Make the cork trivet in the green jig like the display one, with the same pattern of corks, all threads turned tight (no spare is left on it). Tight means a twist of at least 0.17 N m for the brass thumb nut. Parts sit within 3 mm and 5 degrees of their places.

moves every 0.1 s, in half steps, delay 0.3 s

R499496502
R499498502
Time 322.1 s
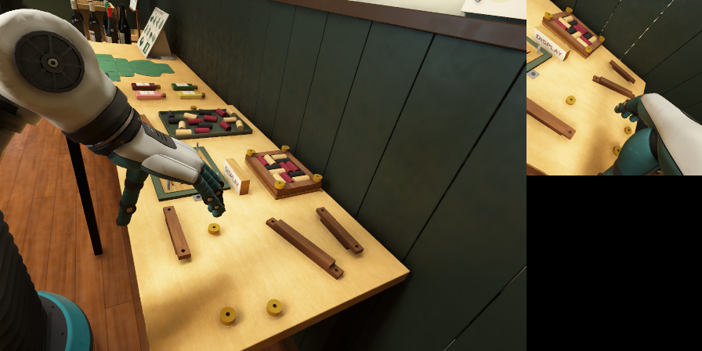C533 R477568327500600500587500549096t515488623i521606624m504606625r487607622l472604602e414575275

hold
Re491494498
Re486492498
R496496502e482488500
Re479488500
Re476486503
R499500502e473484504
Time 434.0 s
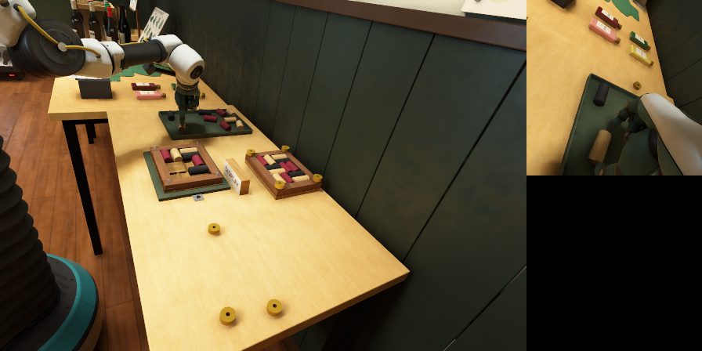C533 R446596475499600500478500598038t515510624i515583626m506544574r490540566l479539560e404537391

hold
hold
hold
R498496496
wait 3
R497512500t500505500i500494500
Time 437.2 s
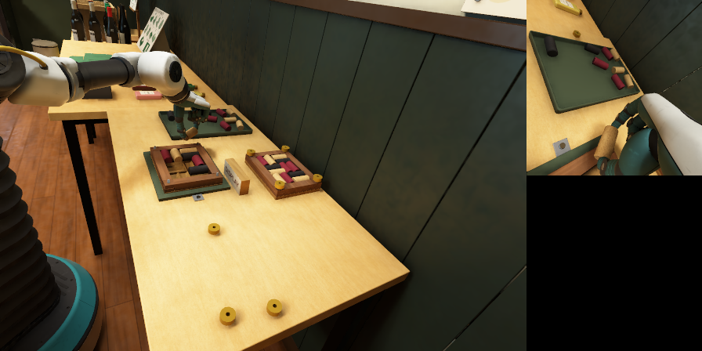C533 R462589434505599509548490587027t515518624i516575625m506545563r490542556l478542551e410531337

R525498430503540497500
R526498428504540495500
R526498428504538495500
R524504434504536495500
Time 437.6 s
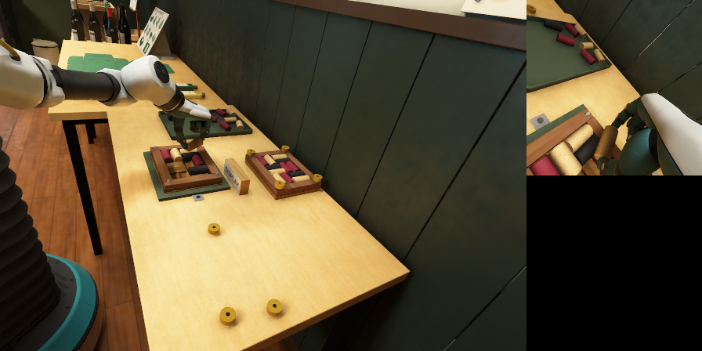C533 R468589419510599510569486571027t515518624i516575625m506545563r490542556l478542551e412523326

R521512444503532497500
R512526463501520498500
R504532485500510497500
R498524499
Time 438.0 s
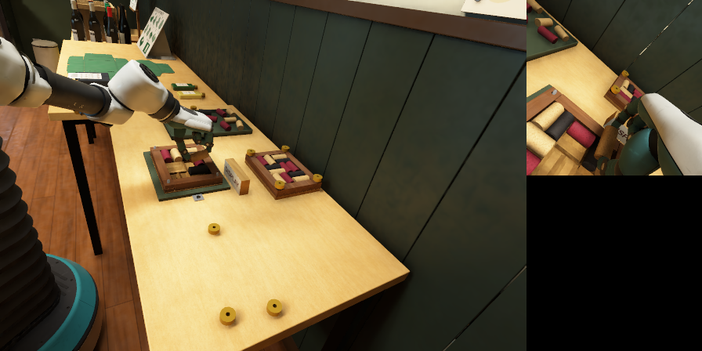C533 R473590405515598509584482551027t515518624i516575625m506545563r490542556l478542551e414516320

hold
hold
hold
hold
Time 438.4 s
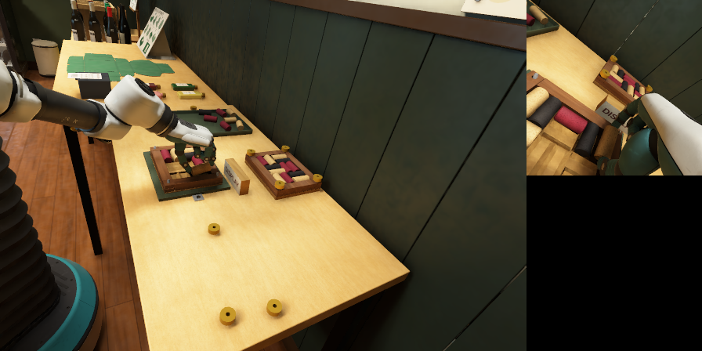C533 R474595401517598508587481545027t515518624i516575625m506545563r490542556l478542551e410521321

hold
R499498504t503521496r499501499
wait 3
R500502500499496502500
R500506500500494503500
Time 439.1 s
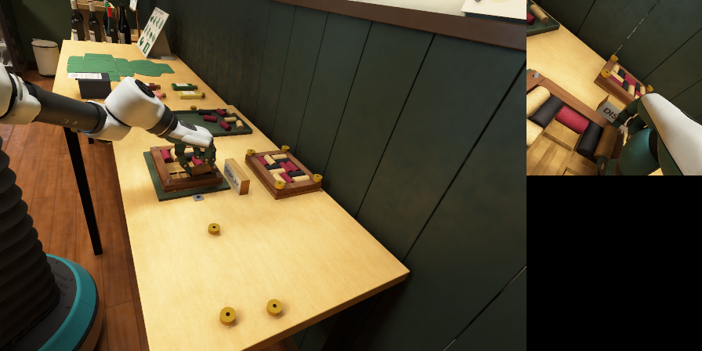C533 R474596402517598508587481545027t516518624i515575625m506545563r490543556l478542551e409522321

R500508500
R500508500
R499508502
R499506502
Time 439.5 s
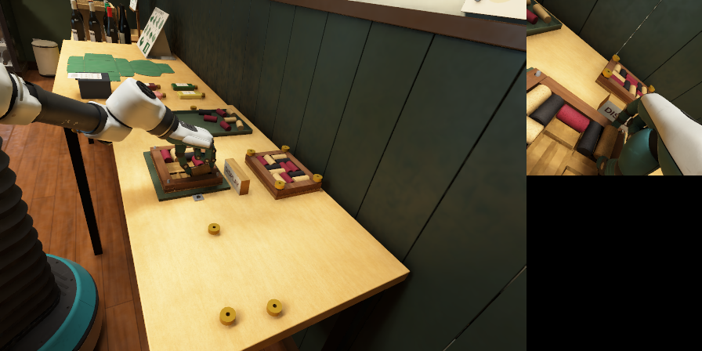C533 R475597402516598509586482547027t516518624i515575625m506545563r490543556l478542551e409522321

R497504503
hold
R499498502
hold
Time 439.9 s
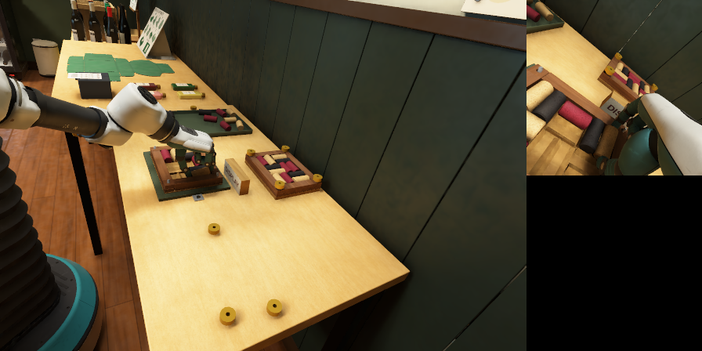C533 R475599401516598509586482547027t516518624i515575625m506545563r490543556l478542551e408523322

hold
hold
Rt500515497i501484497
Rt500505499i500495499
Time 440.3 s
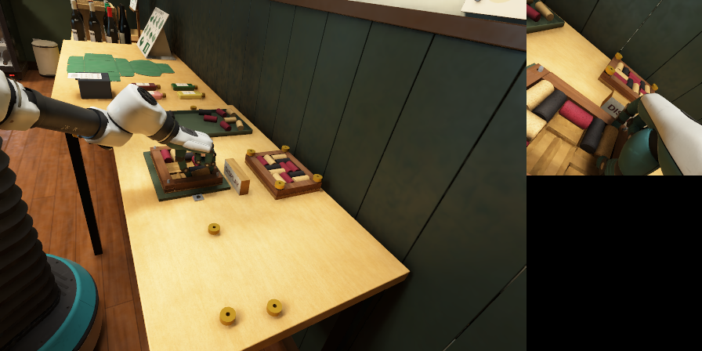C533 R475599401516598509586482547027t516518624i515575625m506545563r490543556l478542551e408523322

R499496502t500499500i500501500
Rt500497500i500503500
Rt500495500i500505500
Rt499493500i500507500m500499505r500498504l500498504
Ri500505500m500498507r500499504l500499503
